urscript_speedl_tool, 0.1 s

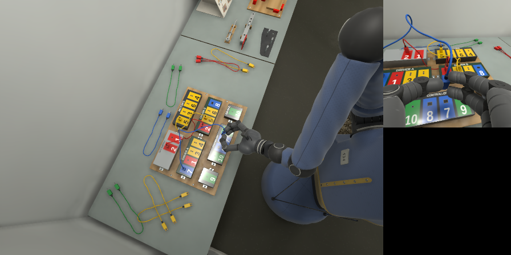R 100 994 306, -69 54 48, 57 -1 82, 6, tips 0 -18 159, 15 11 161, -15 10 163. Base. Camera 2005, -5 95 32, 100 5 0

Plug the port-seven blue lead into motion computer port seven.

speedl(in_tool([-0.151, -0.012, 0.093, -0.06, 0.07, -0.26]), a=5)
rq_move(255)
set_thumb([0.000, 0.000, 0.000])
set_index([0.000, -0.011, 0.001])
set_middle([0.000, 0.000, 0.000])
set_base([0.000, 0.000, 0.00])
